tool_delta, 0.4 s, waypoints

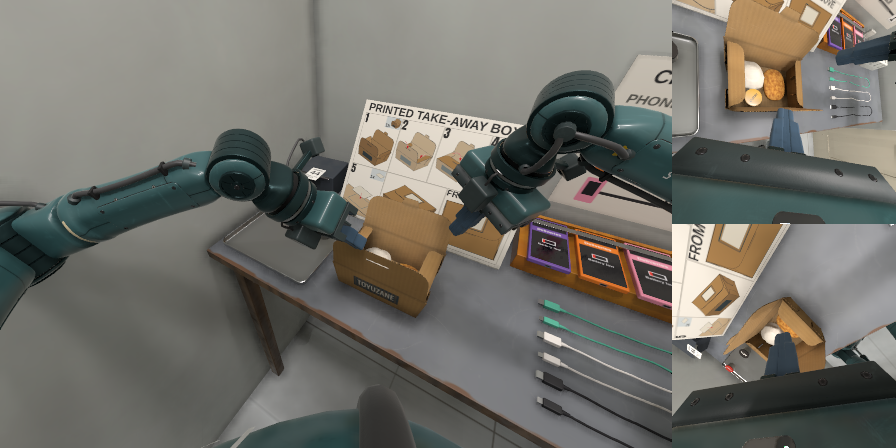R 201 283 328, -13 95 28, 39 31 -87, 0. L 33 291 303, 66 73 19, 63 -39 -67, 0. Base. Head 8 40. Camera 461, 0 64 76, 100 0 0

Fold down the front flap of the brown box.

R503479497495503518525 L499490512498499502501 B500500500 E501500
